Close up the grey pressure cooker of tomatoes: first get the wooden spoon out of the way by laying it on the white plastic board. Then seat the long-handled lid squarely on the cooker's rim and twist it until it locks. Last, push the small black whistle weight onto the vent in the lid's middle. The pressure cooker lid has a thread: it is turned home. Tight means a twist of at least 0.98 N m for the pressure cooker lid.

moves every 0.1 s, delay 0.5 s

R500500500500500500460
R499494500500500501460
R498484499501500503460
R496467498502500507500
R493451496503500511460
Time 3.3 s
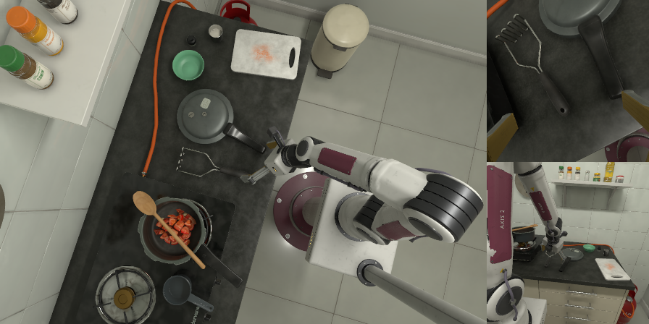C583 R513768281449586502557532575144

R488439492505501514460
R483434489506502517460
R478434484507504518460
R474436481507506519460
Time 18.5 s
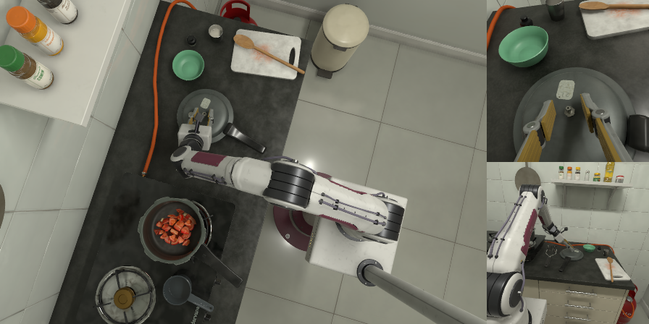C583 R467778325508571570599500489040

hold
hold
hold
hold
hold
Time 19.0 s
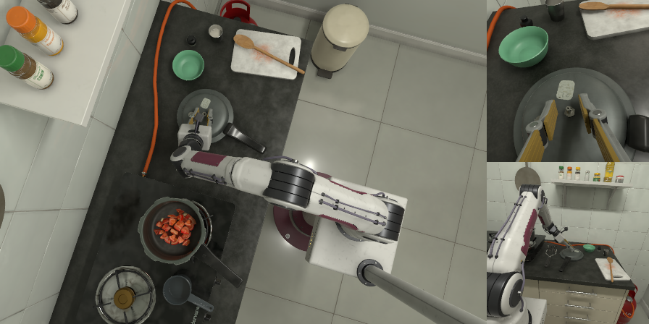C583 R467778325508571570599500489012

R500490500
R500478500
R499458498500499500500
R498442494499498500500
R496432488500496500500
R494430482500495500500
R492434474500494500500
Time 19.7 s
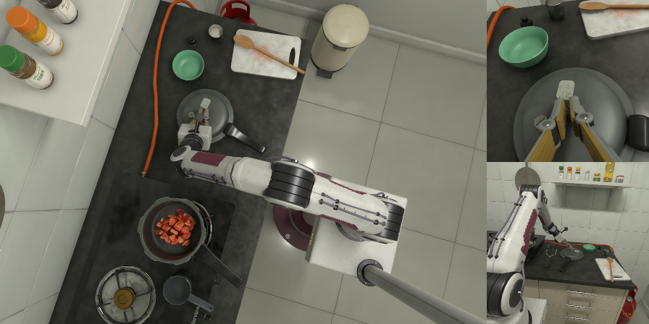C583 R468776325508570571599500489008

R491437467500493500500
R490440460500492500500
R489443457501492500500
R488447452501492500500
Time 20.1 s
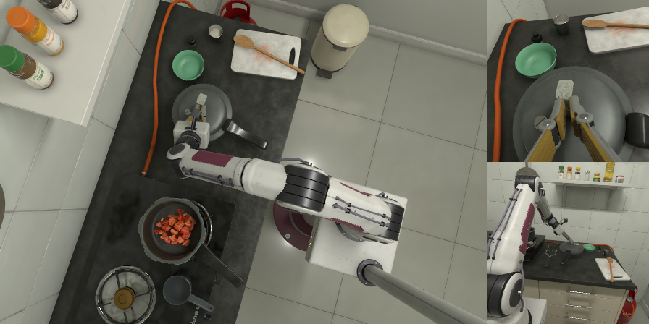C583 R466756322505571570600500493008

R487451449501492500500
R488459443500491500500
R488467438500491500500
R489475434500491499500
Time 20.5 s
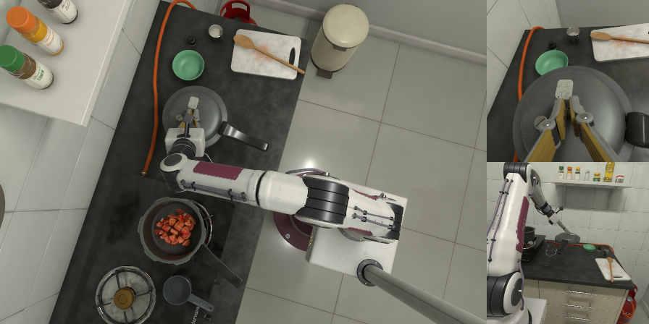C583 R463736310499571570600500502008

R489481431500491499500
R490487430500491499500
R491492429500491500500
R492496429500491500500
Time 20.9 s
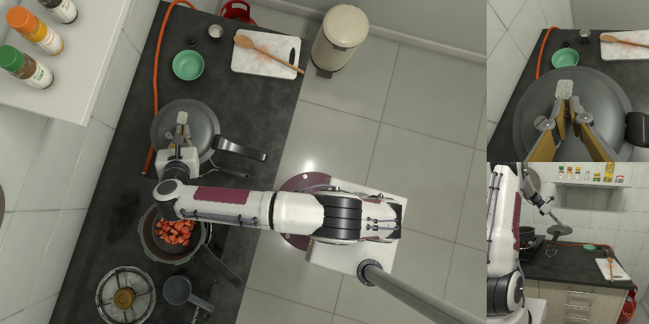C583 R459722293492571570599500511008

R492499428500492500500
R492502428500492500500
R492505428500493500500
R493507432500494500500
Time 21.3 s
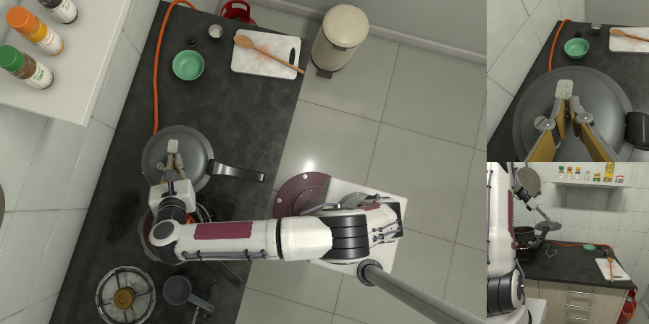C583 R455717270485570569598500522008

R494507437500495499500
R495506450
R497504464500497500500
R498502480
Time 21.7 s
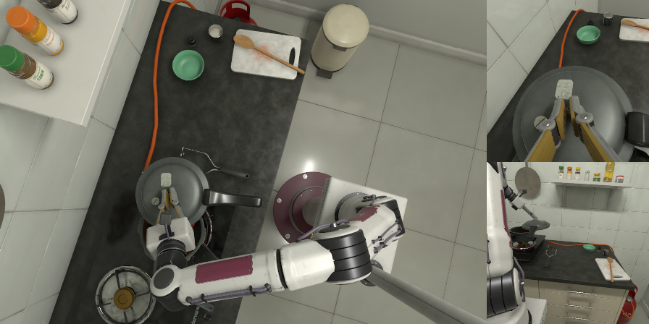C583 R453717246478570568595500530008

hold
R500500497
R500499499500500499500
hold
